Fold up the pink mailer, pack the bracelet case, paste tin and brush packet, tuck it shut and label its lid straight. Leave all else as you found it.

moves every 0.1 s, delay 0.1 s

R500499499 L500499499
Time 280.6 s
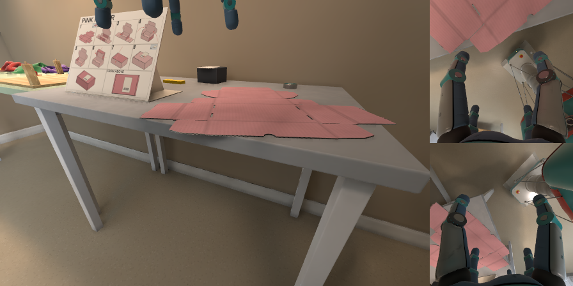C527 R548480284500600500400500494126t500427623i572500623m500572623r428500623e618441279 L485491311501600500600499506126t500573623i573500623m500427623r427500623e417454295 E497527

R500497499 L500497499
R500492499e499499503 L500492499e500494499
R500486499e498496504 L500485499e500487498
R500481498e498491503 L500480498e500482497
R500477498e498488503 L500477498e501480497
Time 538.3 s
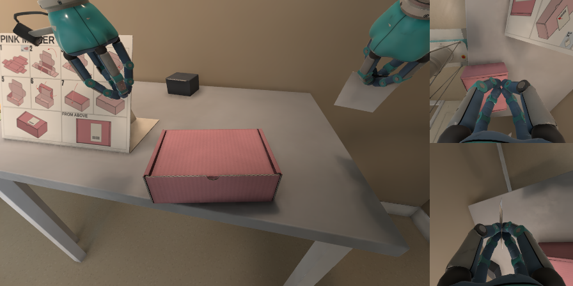C536 R565523331529580553411544484001t500493623i507500624m500507624r493500622e615462284 L454528330518597517431500572004t500509623i509500624m500491623r491500623e384482283 E500536

R447500492501483500500e471503520
R448500493502483500500e468502519
R448500493503484500500e466504518
R449501493503484500500e466506516
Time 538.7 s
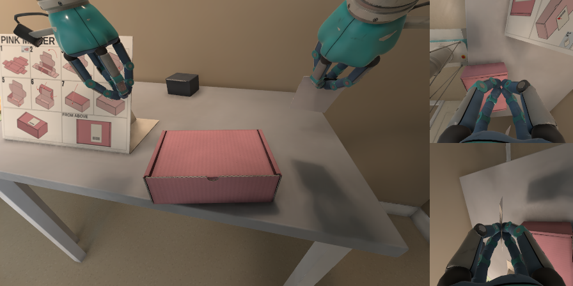C536 R542524328515578560418544463001t500493623i507500624m500507624r493500622e601464292 L454529331518597517431500572004t500509623i509500624m500491623r491500623e384482283 E500536

R449501493503485499500e465506516
R449501492503486499500e462507513
R450504491503489499500e459508512 Le500500500
R452507491503492499500e456510509
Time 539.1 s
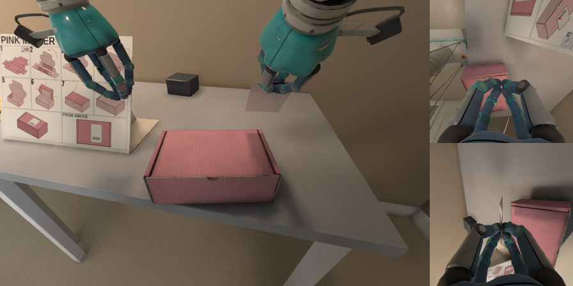C536 R519524326503576565428547449001t500493623i507500624m500507624r493500622e585467298 L454528330518597517431500572004t500509623i509500624m500491623r491500623e384482283 E500536

R460508492502495500500m501488492r510499494e462509506
R470508492m501488492r510499494
R484505495m501487492r510499494
R495499498m501487493r510499494
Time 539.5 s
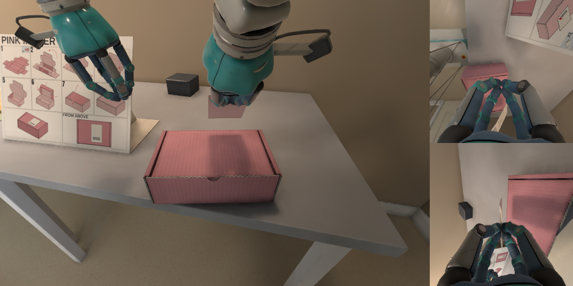C536 R503528323499574567432549445001t500493623i507500624m500507623r493500622e572470300 L454528330518597517431500572004t500509623i509500624m500491623r491500623e384482283 E500536

Rm501487493r510499494
Ri488500493m501487493r510499494
Rm501487493r510499494
Rm501487492r510499494
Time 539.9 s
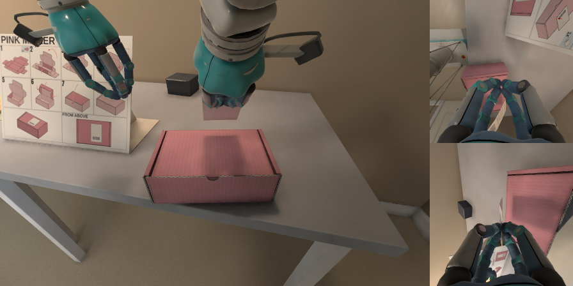C536 R503529323499574567432549446001t500493623i507500624m500507623r493500622e572470300 L454528331518597517431500572004t500509623i509500624m500491623r491500623e384482283 E500536

Rm501487492r510499494
R501499499m501487492r509499494
Rm501487493r509499495
Rm501487493r509499495
